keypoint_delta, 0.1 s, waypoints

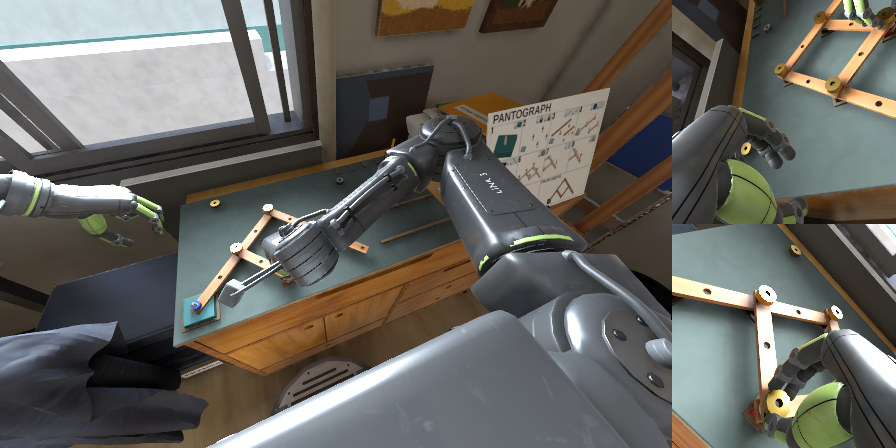R -112 443 228, -1 100 0, -58 -1 82, 17, tips 14 30 124, 24 62 125, 6 62 125, -10 43 56, -22 41 51. L -396 370 269, 0 100 0, -75 0 -66, 36, tips 14 -22 124, 23 -73 126, 6 -72 125, -10 -40 66, -21 -39 60. Base. Head -21 51. Camera 503, 0 78 63, 100 0 0

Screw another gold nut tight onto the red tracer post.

R498500500491500510516500493t504521493i497489496m499491497r500499500l501500501 L500500500t500500500i500500500m500500500r500500500l500500500 B500500500 E501500
